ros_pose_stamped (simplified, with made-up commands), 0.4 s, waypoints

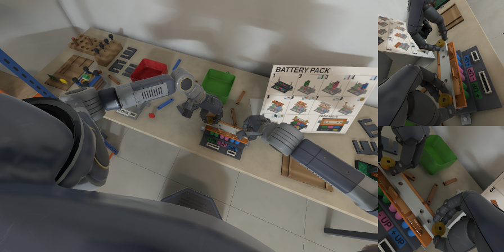R 450 -92 949, -1 0 -100, 94 34 0, 20, tips 9 28 123, 25 61 124, 6 65 126, -9 40 61, -21 40 55. L 456 72 948, 0 0 -100, -27 96 0, 18, tips 23 -29 124, 24 -66 126, 5 -59 124, -9 -40 61, -21 -40 55. Base. Head 22 62. Camera 95 25 1558, 43 17 -88, 37 -93 0
right_pose: {position: {x: 0.4495, y: -0.0917, z: 0.9490}, orientation: {x: -0.573, y: -0.820, z: 0.001, w: 0.003}}
right_gripper: {position: 0.0200}
right_thumb: {thumb_x: 0.0091, thumb_y: 0.0280, thumb_z: 0.1234}
right_index: {index_x: 0.0246, index_y: 0.0609, index_z: 0.1243}
right_middle: {middle_x: 0.0064, middle_y: 0.0650, middle_z: 0.1258}
right_ring: {ring_x: -0.0094, ring_y: 0.0404, ring_z: 0.0615}
right_little: {little_x: -0.0213, little_y: 0.0399, little_z: 0.0553}
left_pose: {position: {x: 0.4561, y: 0.0719, z: 0.9477}, orientation: {x: -0.136, y: 0.991, z: -0.002, w: 0.000}}
left_gripper: {position: 0.0178}
left_thumb: {thumb_x: 0.0230, thumb_y: -0.0293, thumb_z: 0.1245}
left_index: {index_x: 0.0243, index_y: -0.0655, index_z: 0.1259}
left_middle: {middle_x: 0.0052, middle_y: -0.0587, middle_z: 0.1242}
left_ring: {ring_x: -0.0095, ring_y: -0.0403, ring_z: 0.0609}
left_little: {little_x: -0.0213, little_y: -0.0396, little_z: 0.0551}
base: {forward: 0.0000, left: 0.0000, turn_left: 0.000}
head: {pan: 0.380, tilt: 1.082}

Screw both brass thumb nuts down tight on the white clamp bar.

right_pose: {position: {x: 0.4500, y: -0.0921, z: 0.9490}, orientation: {x: -0.572, y: -0.820, z: 0.002, w: 0.002}}
right_gripper: {position: 0.0279}
right_thumb: {thumb_x: 0.0101, thumb_y: 0.0240, thumb_z: 0.1234}
right_index: {index_x: 0.0236, index_y: 0.0649, index_z: 0.1243}
right_middle: {middle_x: 0.0074, middle_y: 0.0682, middle_z: 0.1260}
right_ring: {ring_x: -0.0094, ring_y: 0.0404, ring_z: 0.0616}
right_little: {little_x: -0.0211, little_y: 0.0399, little_z: 0.0554}
left_pose: {position: {x: 0.4535, y: 0.0698, z: 0.9477}, orientation: {x: -0.135, y: 0.991, z: -0.002, w: -0.002}}
left_gripper: {position: 0.0308}
left_thumb: {thumb_x: 0.0164, thumb_y: -0.0248, thumb_z: 0.1241}
left_index: {index_x: 0.0243, index_y: -0.0695, index_z: 0.1248}
left_middle: {middle_x: 0.0062, middle_y: -0.0706, middle_z: 0.1250}
left_ring: {ring_x: -0.0094, ring_y: -0.0403, ring_z: 0.0631}
left_little: {little_x: -0.0204, little_y: -0.0386, little_z: 0.0573}
base: {forward: 0.0001, left: 0.0001, turn_left: 0.000}
head: {pan: 0.381, tilt: 1.082}
